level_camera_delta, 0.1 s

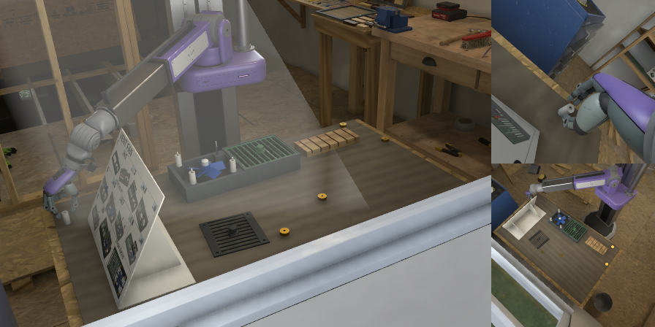R -590 820 1282, 0 100 0, -86 0 -51, 28, tips 15 26 122, 24 69 123, 6 69 123, -8 32 78, -18 32 70. Base. Camera 870, -3 48 88, 100 7 0

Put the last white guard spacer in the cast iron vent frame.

R500508500500500500501t500501500i500500500m500501500r500500500l500500500
